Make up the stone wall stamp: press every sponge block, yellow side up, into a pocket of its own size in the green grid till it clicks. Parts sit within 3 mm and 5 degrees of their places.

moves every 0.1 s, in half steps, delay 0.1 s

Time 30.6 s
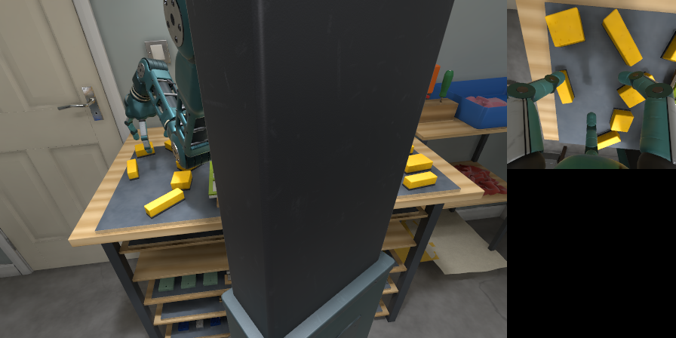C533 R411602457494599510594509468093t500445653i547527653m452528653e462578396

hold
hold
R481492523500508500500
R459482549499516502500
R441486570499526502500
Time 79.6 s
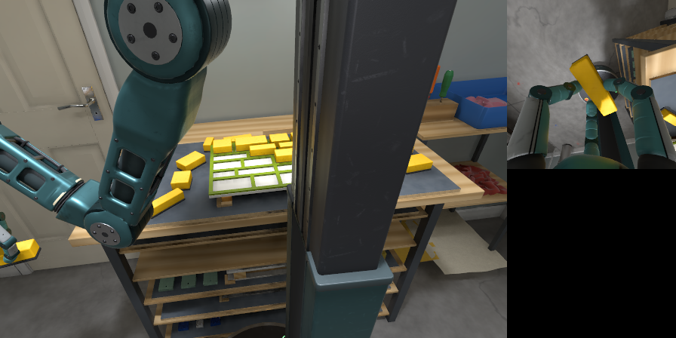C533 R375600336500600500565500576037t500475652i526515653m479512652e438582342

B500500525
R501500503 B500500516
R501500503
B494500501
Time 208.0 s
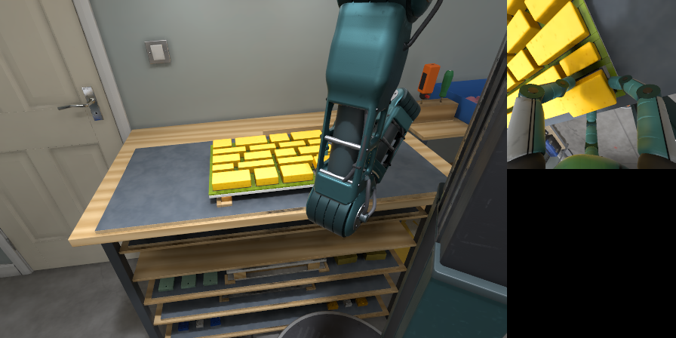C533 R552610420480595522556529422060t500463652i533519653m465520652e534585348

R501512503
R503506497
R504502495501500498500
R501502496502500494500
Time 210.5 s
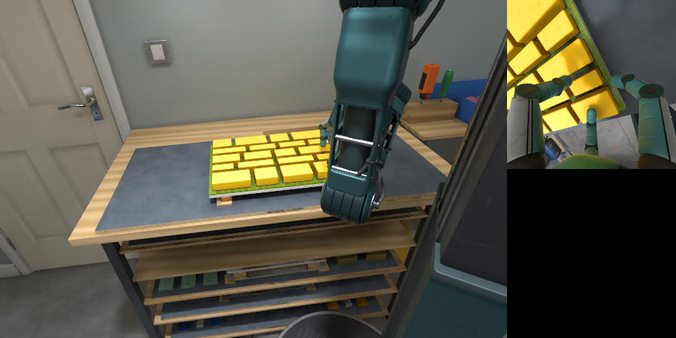C533 R554606430484596521556527422068t500457652i537521653m463521651e541586355

hold
hold
R501478504t500494500i505503500m493504502
R500446506t500489500i510506500m487508502
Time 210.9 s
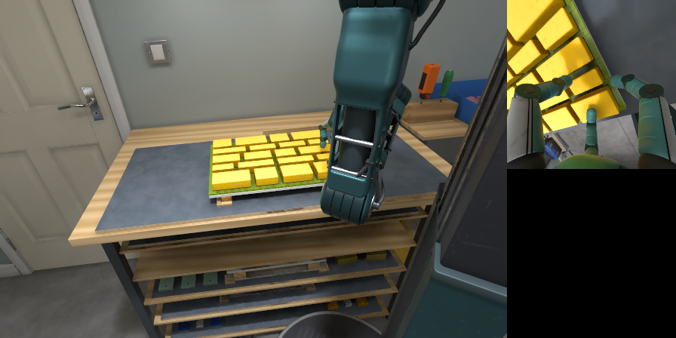C533 R554606430484596521556526421068t500457652i537521653m463521652e542586356

R498414512t500485500i514508500m485509500
R498398518t500483500i515509500m486508499
R498400529t500483500i515509499m487508499
R496410541
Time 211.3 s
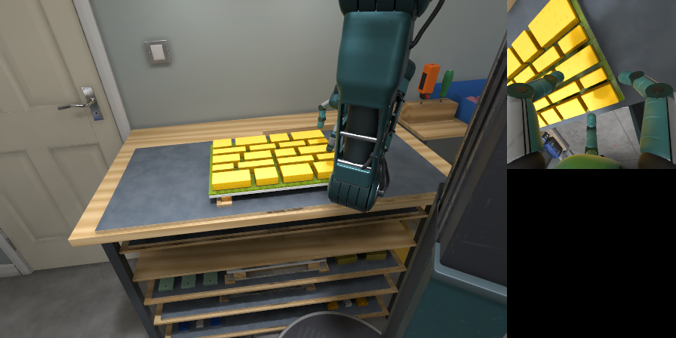C533 R554588433485596522556527422106t500438653i553530653m446531653e551585371

R496434547
R495460543i502501500m498501500
R497482526
hold
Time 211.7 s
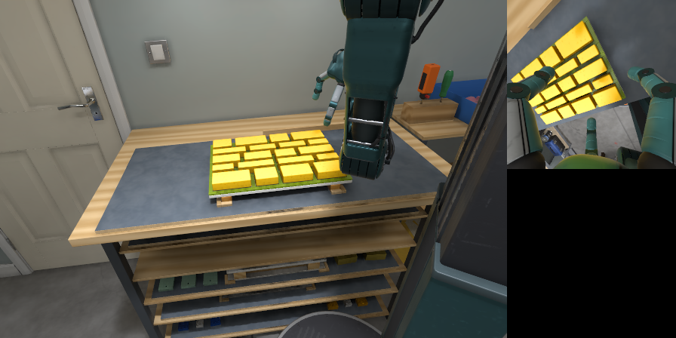C533 R553575442484596522556527422123t500430653i560535652m439535652e556580385

R499498497
hold
hold
hold
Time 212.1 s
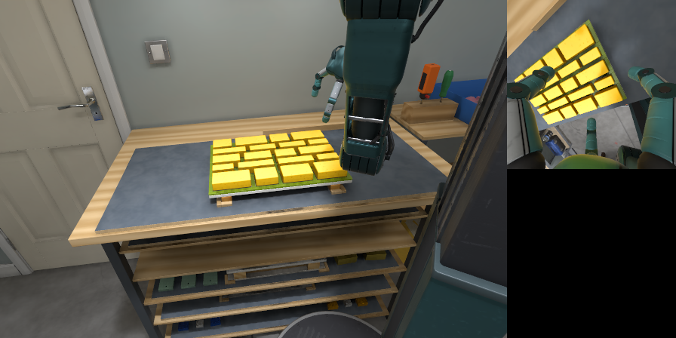C533 R553575442484596522556527422124t500430653i561535652m439535652e556580385

hold
hold
hold
hold
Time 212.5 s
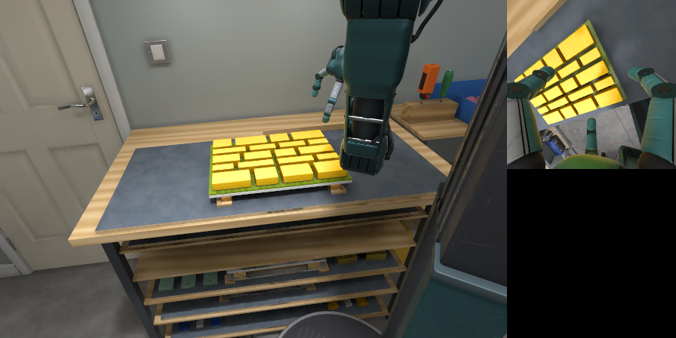C533 R553575442484596522556527422124t500430653i561535652m439535652e556580385

hold
hold
hold
hold
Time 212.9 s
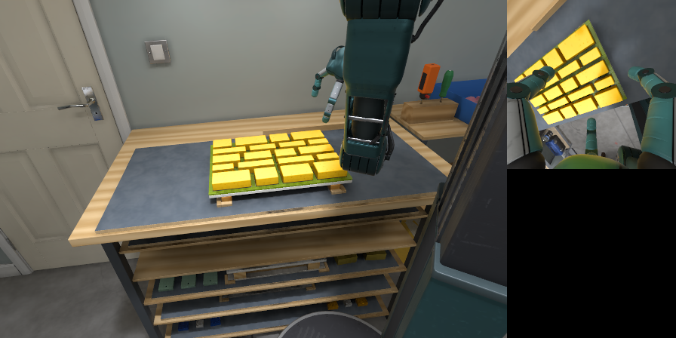C533 R553575442484596522556527422124t500430653i561535652m439535652e556580385

hold
hold
hold
hold
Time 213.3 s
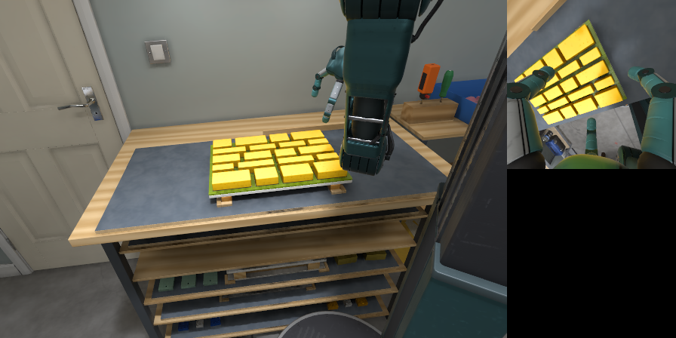C533 R553575442484596522556527422124t500430653i561535652m439535652e556580385

done
